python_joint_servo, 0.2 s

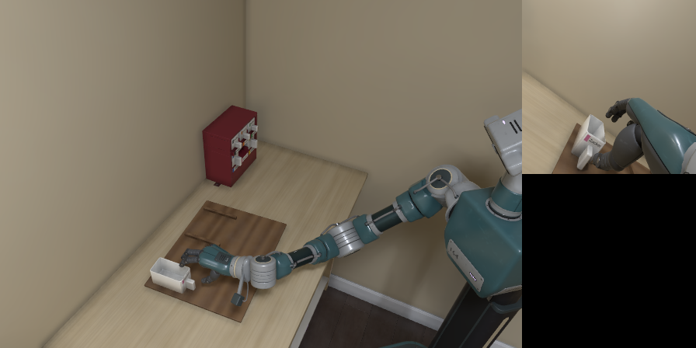R joints 43 13 -28 71 -38 -62 66, 776 -231 108, 54 -36 -76, 62 -44 65, 67, tips 15 6 125, 24 87 125, 6 87 126, -10 40 66, -21 39 60. Torso joints 706. Base. Camera 777 494 1050, -20 -75 -63, -97 24 2
arm.servo_j([0.748, 0.229, -0.491, 1.238, -0.665, -1.084, 1.156])
arm.gripper.move(0.067)
arm.move_thumb(0.015, 0.006, 0.125)
arm.move_index(0.024, 0.087, 0.125)
arm.move_middle(0.006, 0.087, 0.126)
arm.move_ring(-0.010, 0.040, 0.066)
arm.move_little(-0.021, 0.039, 0.060)
torso.move(0.706)
base.move(0.000, 0.000, 0.000)

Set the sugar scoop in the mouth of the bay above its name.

arm.servo_j([0.753, 0.223, -0.493, 1.174, -0.688, -1.041, 1.199])
arm.gripper.move(0.059)
arm.move_thumb(0.015, 0.010, 0.125)
arm.move_index(0.024, 0.082, 0.125)
arm.move_middle(0.006, 0.082, 0.126)
